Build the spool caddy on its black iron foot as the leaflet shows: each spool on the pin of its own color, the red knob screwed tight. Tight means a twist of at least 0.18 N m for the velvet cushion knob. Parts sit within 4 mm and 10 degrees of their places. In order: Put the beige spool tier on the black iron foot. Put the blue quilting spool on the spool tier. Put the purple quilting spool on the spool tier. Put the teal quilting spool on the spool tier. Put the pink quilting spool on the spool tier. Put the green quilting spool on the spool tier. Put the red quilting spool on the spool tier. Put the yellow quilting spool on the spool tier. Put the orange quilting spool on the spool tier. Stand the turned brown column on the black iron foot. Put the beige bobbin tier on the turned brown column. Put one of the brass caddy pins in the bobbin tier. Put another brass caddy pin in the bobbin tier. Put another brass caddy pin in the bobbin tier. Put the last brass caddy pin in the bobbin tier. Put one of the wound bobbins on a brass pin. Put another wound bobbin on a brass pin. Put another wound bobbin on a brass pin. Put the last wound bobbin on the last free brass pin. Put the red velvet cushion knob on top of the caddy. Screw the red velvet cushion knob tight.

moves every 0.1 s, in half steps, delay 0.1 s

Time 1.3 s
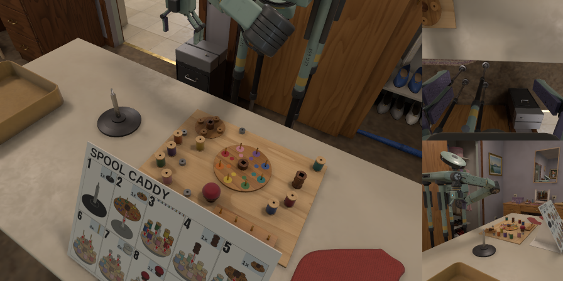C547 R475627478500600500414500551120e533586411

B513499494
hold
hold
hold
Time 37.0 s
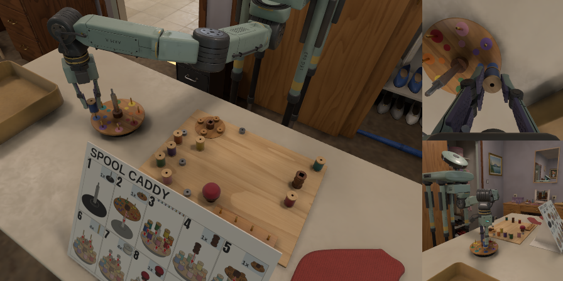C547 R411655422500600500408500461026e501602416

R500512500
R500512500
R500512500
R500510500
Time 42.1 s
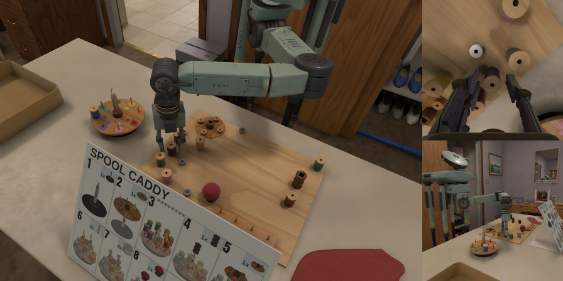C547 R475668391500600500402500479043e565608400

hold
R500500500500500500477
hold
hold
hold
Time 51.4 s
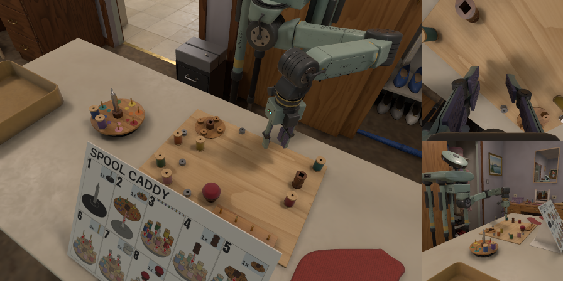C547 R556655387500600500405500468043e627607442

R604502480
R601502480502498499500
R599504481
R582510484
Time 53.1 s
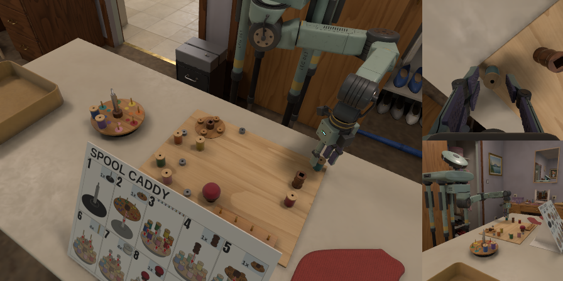C547 R587667381500600500406500466043e635616457

hold
hold
R500500500500500500477
R500500500
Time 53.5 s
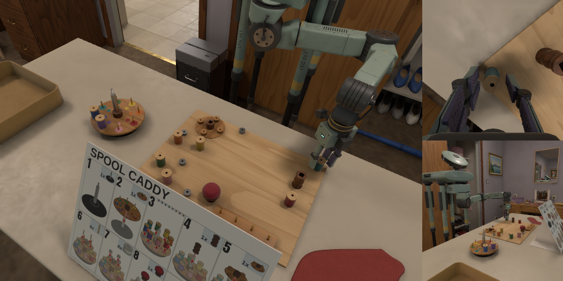C547 R587668381500600500406500466042e635617457

hold
hold
hold
hold
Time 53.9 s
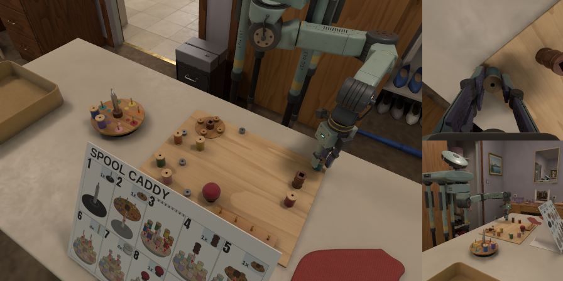C547 R587668381500600500406500466026e635617457

R500500500500500500492
hold
hold
hold
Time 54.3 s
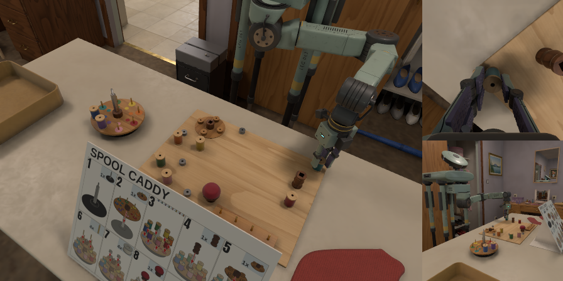C547 R587668381500600500406500466026e635617457

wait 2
R490486507
R477474516
R454470535
R433476550
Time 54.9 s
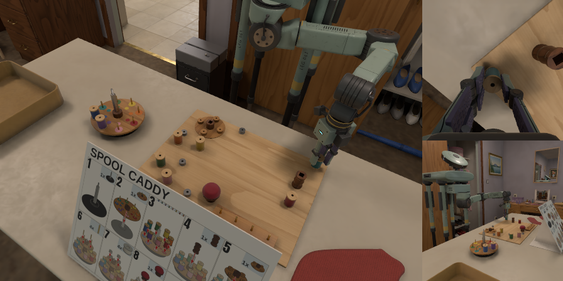C547 R584665384500600500406500466026e635615457

R423480557
R419484562
R417486563
R416488565
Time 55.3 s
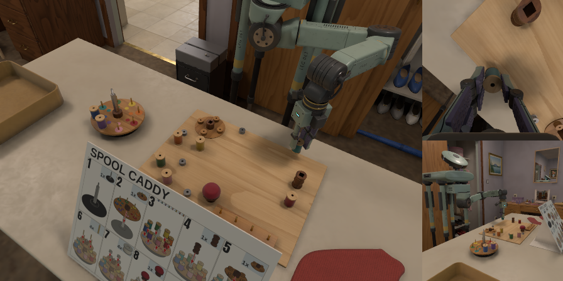C547 R567660396501600500406500466026e634611455

R415488563
R413488564
R412488562
R414490561
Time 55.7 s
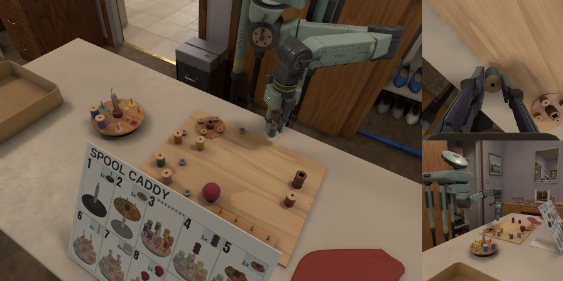C547 R546657411501600500406501466026e629606446

R411490558
R411488554
R405488550
R406488547501498502500e421454433
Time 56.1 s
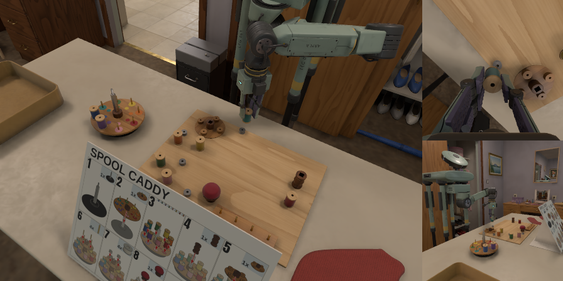C547 R529655422501600500406501466026e616598431

R402488542e409452434
R400488539e399478427
R399488534e392500424
R399488530e385498434
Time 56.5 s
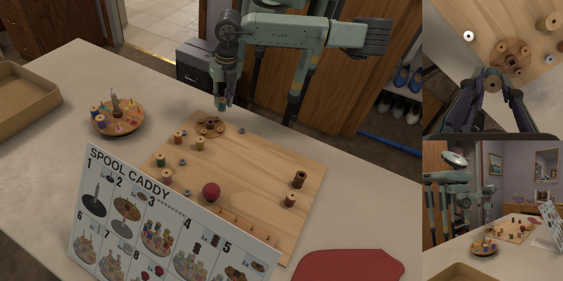C547 R509653430501600500406501465026e595592416

R395488525e381508440
R396488522e380506452
R397488517e386494470
R396488512e390490483
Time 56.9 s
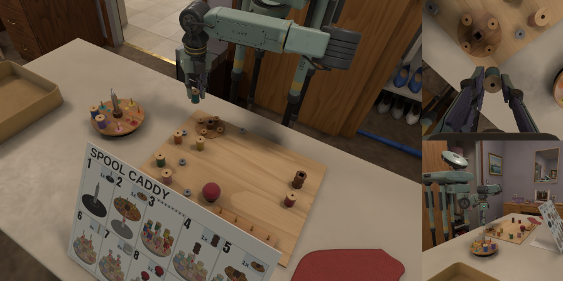C547 R486650435501600500406501465026e569591406

R394488509e386516480
R395488504e393518487
R395490501e397506500
R394488499
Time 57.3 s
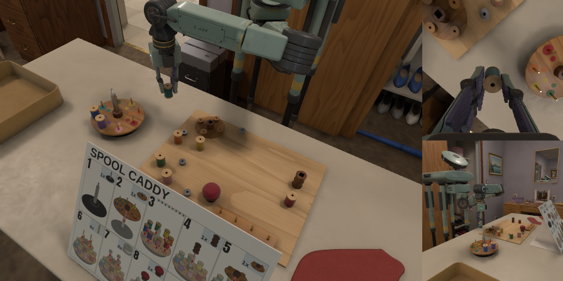C547 R464648437501600501406501465026e544593403

R393488497
R393488495
R393490495
R394492496
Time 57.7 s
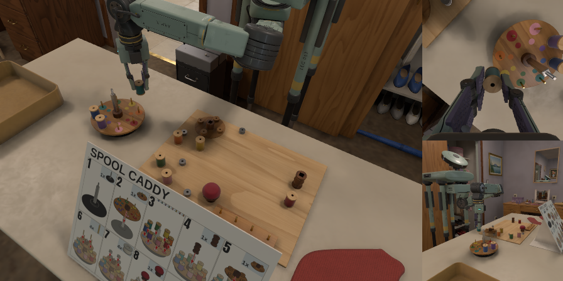C547 R441645436501600501406501465026e523593408

R397500497
R399508496498498504500
R418520495
R438528495
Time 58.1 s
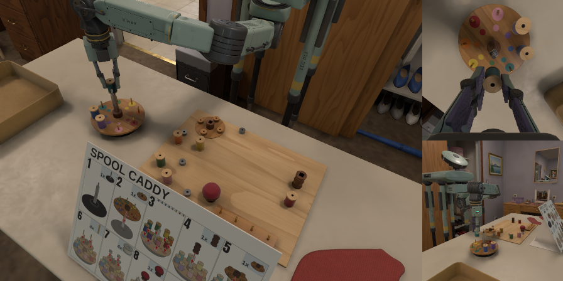C547 R419646436501600501406501465026e505595416

R465532495
R486526498
R498516497
hold
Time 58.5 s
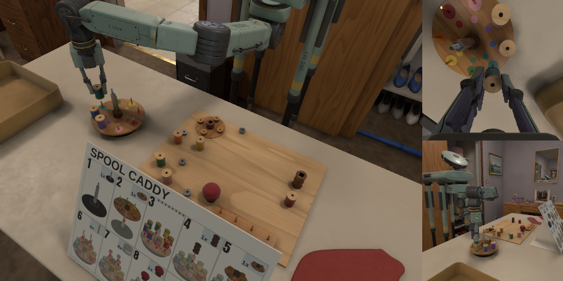C547 R413652436500600500407500464026e501598417

hold
hold
R500500500
R500502500502500499500
R500506500
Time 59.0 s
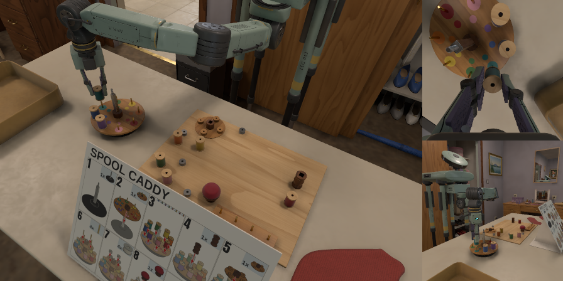C547 R413652435500600500406500465026e501599417

R500510500
R500512500
R500510500
R500510500
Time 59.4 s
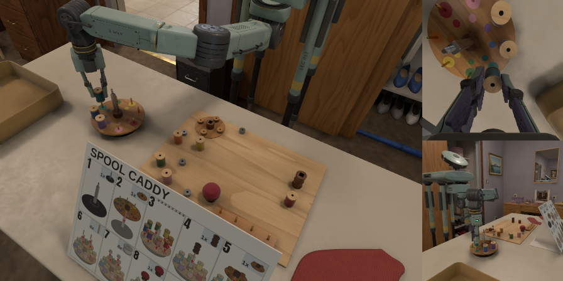C547 R413654435500600501406500465026e501600417

R500512500
R499512498
R499512498
R500512500
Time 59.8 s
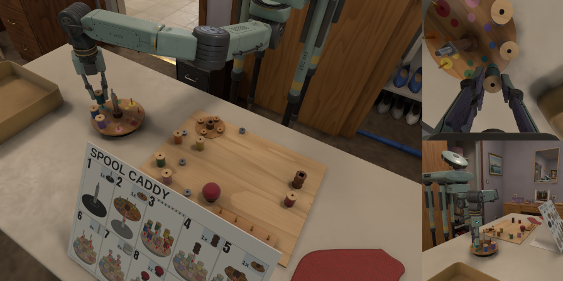C547 R413657435500600501407500465026e501601416

R501510502
R500510500
R500510500
R500512500
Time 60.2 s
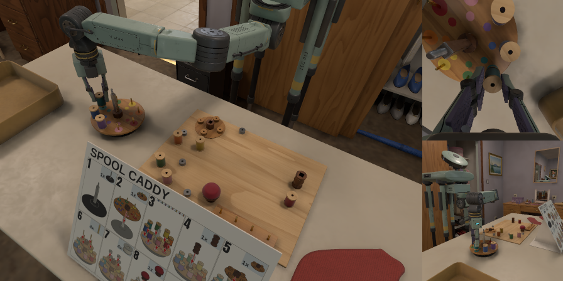C547 R413659435500600501407500465026e501602416

R500510500
R500510500
R500510500
R500510500
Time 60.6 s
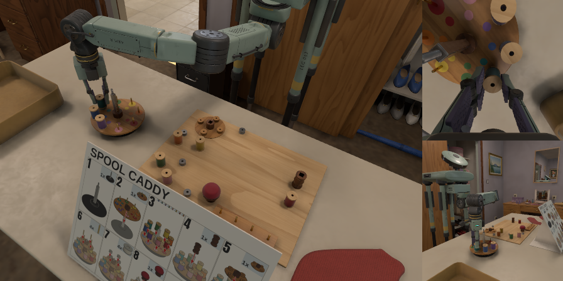C547 R413662435500600501406500465026e501603416

hold
hold
hold
R500500500500500500510
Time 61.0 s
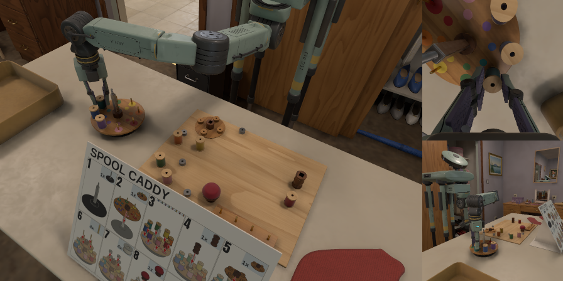C547 R413662435500600501406500465026e501603416

hold
hold
hold
hold
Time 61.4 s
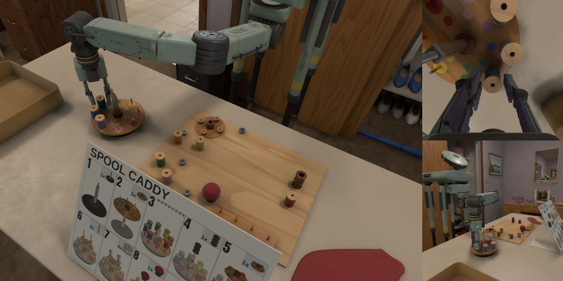C547 R413662435500600501406500465036e501603416

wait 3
R502480499
R502454499500500500507
R503426493
R506406484
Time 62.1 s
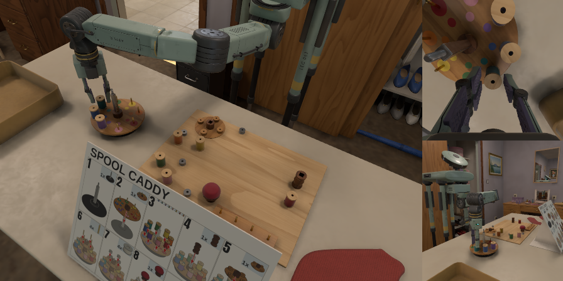C547 R413656435500600501406500465039e502599416

R514402468
R521410451
R531438429
R540468411
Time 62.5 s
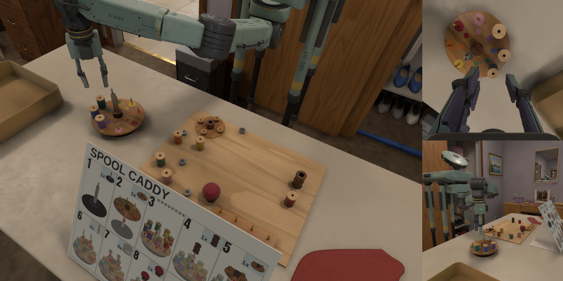C547 R417636427499600501406500465043e506591416

R545500404
R547520403499498498500
R551530405
R556532409
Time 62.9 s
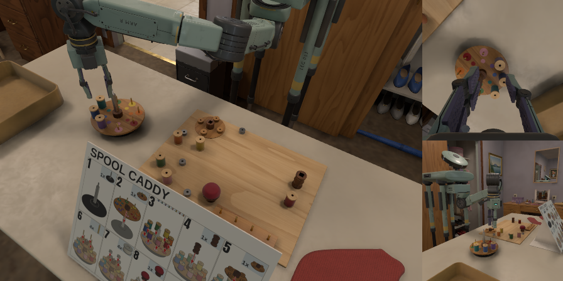C547 R427637406500600500407500464043e517594410

R561532417
R568532420
R574532425
R578530430
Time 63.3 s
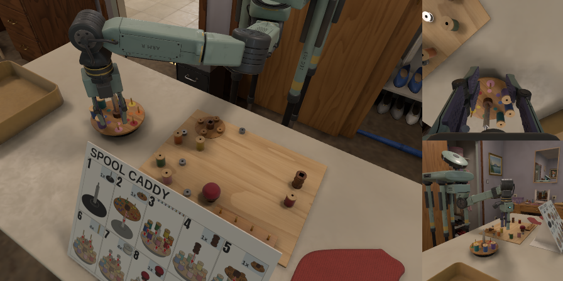C547 R441644388500600500407500464043e530597404

R583530437
R585532440
R589534442500498500500
R585536447
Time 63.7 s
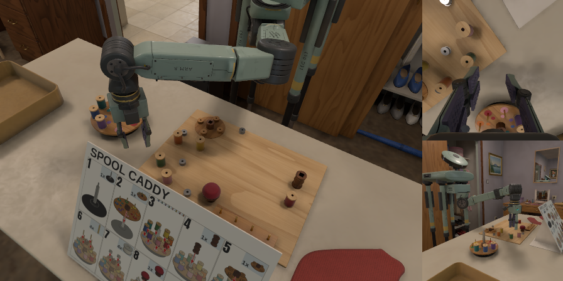C547 R459650375500600500407500464043e547601401

R572536454
R555534463
R537532476
R517524490
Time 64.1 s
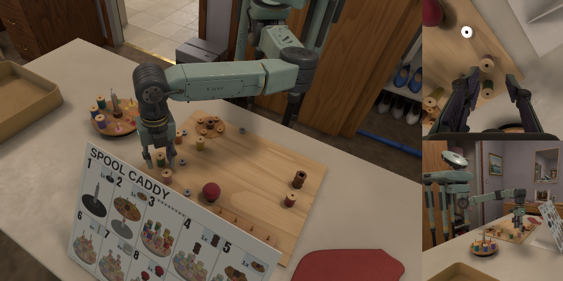C547 R473658366500600500407500463043e557605400

R506514498
R502504499
hold
R500500500
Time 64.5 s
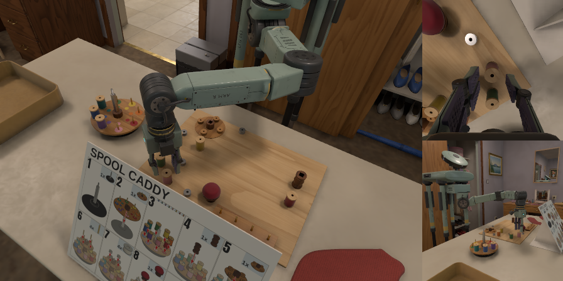C547 R475661365500600500407500463043e558606400

R500502500
R500512500
R502524499
R502528499
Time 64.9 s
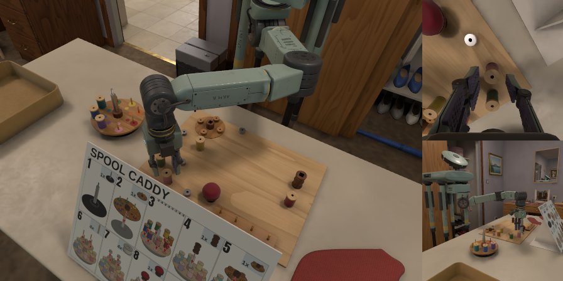C547 R475663365500600500407500463043e558607400

R500526500
R500520500
R500516500
hold
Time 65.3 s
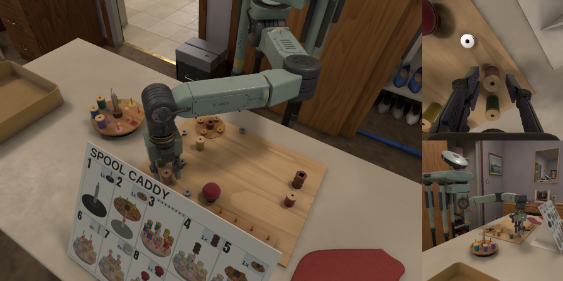C547 R475668365500600500407500463043e558609399

hold
R500500500500500500477
hold
hold
